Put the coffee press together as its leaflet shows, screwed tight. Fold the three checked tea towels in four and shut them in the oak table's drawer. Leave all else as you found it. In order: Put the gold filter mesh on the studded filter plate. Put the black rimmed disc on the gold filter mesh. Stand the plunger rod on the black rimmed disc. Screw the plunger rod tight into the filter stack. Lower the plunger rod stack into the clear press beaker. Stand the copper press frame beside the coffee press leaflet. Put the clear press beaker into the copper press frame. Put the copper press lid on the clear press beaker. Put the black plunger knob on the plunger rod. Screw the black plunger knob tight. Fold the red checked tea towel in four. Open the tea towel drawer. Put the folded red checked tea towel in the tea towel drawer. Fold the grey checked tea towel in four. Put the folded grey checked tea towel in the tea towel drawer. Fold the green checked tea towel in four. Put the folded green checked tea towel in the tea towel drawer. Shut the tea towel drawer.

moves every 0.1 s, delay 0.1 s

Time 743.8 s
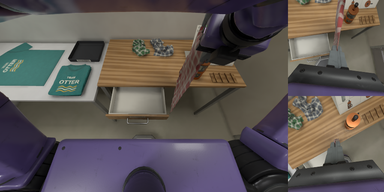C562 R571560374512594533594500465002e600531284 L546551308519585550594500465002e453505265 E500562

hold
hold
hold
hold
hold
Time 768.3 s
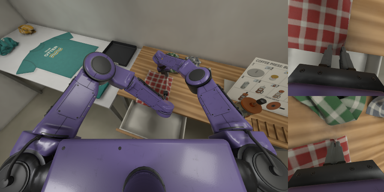C562 R550662385544589506586460469002e557583309 L534665312514591538594500465024e462562306 E500562

R496493501500500500518 L499492498
L498486496
R499499500499500500524 L497481493
R499500500 L496476492
R497498500 L495472491
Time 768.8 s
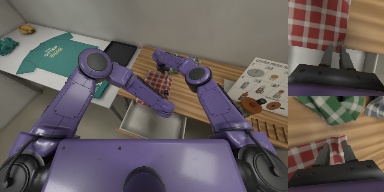C562 R549659385544589506586459469038e557581310 L533659311514591538594500465024e461559306 E500562

R494490501 L493469490
R490480501501500501500 L492468491
R486469501502500505500 L491470492
R484464500503500509500 L491473493
R485465501504500511500 L493479494
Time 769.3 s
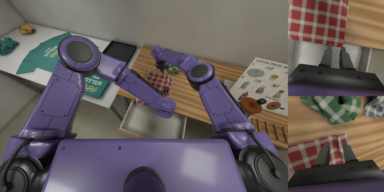C562 R546652385542591507587462469038e557577310 L530646307514591538594500465024e456550305 E500562

R487471501504500511500 L495485496
R492482501503500508500
hold
hold
L500501500
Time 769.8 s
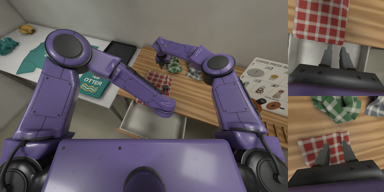C562 R541642386531594511591474467038e566567310 L528641306514591538594500465024e452546305 E500562

hold
hold
hold
B497500496
B486500485
B471501469
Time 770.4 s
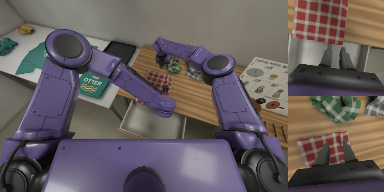C562 R541642385531595511591474467038e566567310 L528641305514592538594500465024e452546304 E500562

B456501458
R503496493 B445502451
R501496493 B439502443
L499499496 B437502438
R499501500500501500500 B442502442
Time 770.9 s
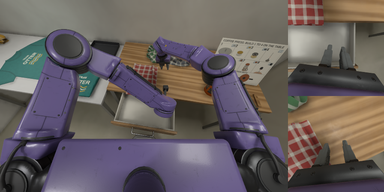C562 R541642386531595511591475467038e563568316 L528640306514591538594500465024e450546308 E500562

B450501449
B463500461
R498503502 L499502503 B478499478
R497503503
R495504505499499499500 L497503505
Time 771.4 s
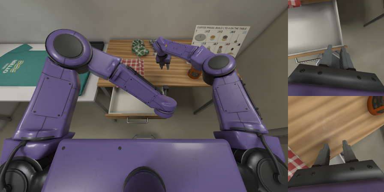C562 R541641386530595511591475466038e566568312 L528640306514591539594501465024e452546307 E500562

R497504505
hold
hold
hold
hold
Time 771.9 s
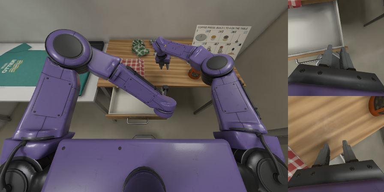C562 R541642386531594511591474467038e565568310 L528641306514591538594500465024e452546305 E500562

hold
hold
hold
hold
L500500499
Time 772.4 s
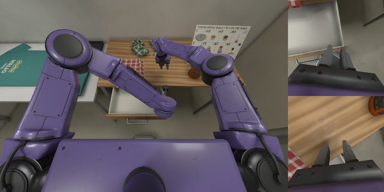C562 R541642386531594511591474467038e565568310 L528641306514591538594500465024e452546304 E500562

R500501500500500500496 L499501500500500500510 B500500500
R499501500500499499500 L498501502501501501500
R499501498501497498500 L495501503502502501500
R499500496502494497500 L492501504503504502500
R499500494504492497500 L487500505504505503500
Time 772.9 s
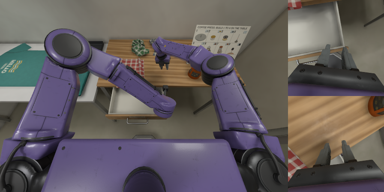C562 R541642385532594512591473469034e565567310 L527641306514591539593501464034e452545304 E500562

R497500493505489496500 L483500507505506504500
R496501491505487495500 L480500510507508505500
R495500490506485493500 L477501512508509506500
R495500489506483492500 L474501513509511507500
R494500488507482492500 L473500513510511508500
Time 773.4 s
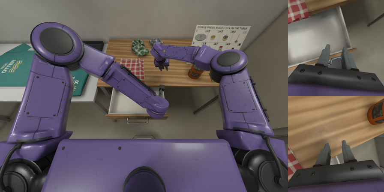C562 R540642382536590525593468483034e571563309 L519640310512588546588511454034e449541303 E500562

R493500488507481491500 L471500514510512508500
R492500487508480491500 L471500515510512508500
R491501488508480491500 L470501515510513508500
R491501487508480491500 L470500516511513508500
R491501488508480490500 L470501515511513509500e497485491
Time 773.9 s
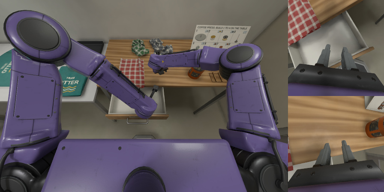C562 R536642377537581546590456506034e575557308 L507640316512582556576529442034e445535301 E500562

R490501487508479490500 L471501515511513509500e499485491
R489501487508479490500 L471501515511512509500
R488501487508479491500 L471501515511512508500
R488501487508480491500 L471501515511512508500
R488502487508480491500 L471501516511513508500
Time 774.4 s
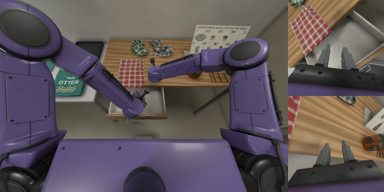C562 R532642371530569566577442526034e574552307 L494640323514573567560548435034e443530297 E500562

R487502487508480491500 L471501516511513508500
R487502487508480491500 L471501516511513508500
R486502486508480491500 L471503515511513508500
R486502486508479490500 L470504515511512508500e501500500
R485503485508479491500 L469506515511512508500
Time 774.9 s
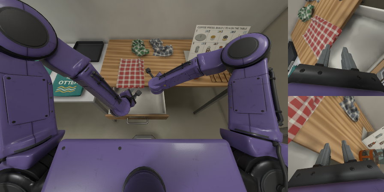C562 R526642366516557581558428539034e571548306 L482641330520563575540564435034e441528296 E500562

R483504484508479491500 L468507516511512508500
R481505483508480491500 L468508516511513509500
R479506482508480490500 L467509516511513509500
R478508482509480490500 L468511516511513508500
R477509481508479491500 L468513515511513508500
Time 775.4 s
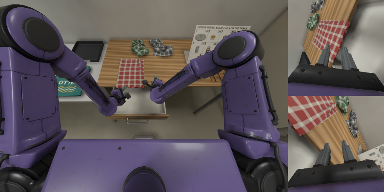C562 R518643358497546589534417544034e564547306 L468643337528554580519578441034e441531298 E500562

R476510482508479491500 L470514515511513508500
R476511483508479491500 L472515515511513508500
R476513485508480491500 L475516515511512508500e499526514
R477515487508480491500 L477517514511512508500
R477516490508480491500 L481518513510512509500
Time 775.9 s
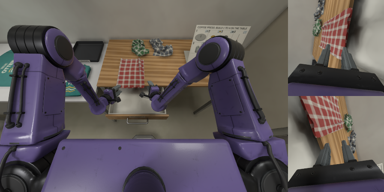C562 R508648351475537590508409540034e553549306 L456650344538544581498588453034e439541304 E500562

R479517492508479491500e487518502 L484519511510512508500
R480518495507481492500e496521504 L487520510509511507500
R484520498506485493500e500523505 L490522509507508505500
R486523502504489495500e496524504 L494523509504505503500
R488529504e501530505 L496526508
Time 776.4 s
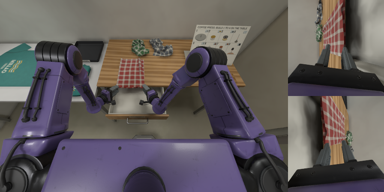C562 R500655349456531584487405529034e548557308 L449658349546538580482593467034e437553308 E500562

R490531505e506534505 L497526508
R493530506500500500500e506534504 L498525507
R495525505e502526502 L499520506
R497518504e499517501 L500514503
R498512502e501512500 L500509501
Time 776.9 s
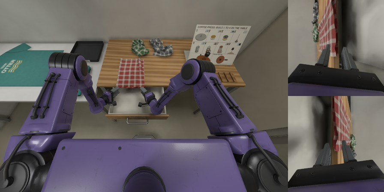C562 R496667351453531583485405527034e548570309 L448667352547537580481593468034e436564310 E500562

Re501504500
hold
hold
hold
hold
R500501503500500500508 L499501503500500501508
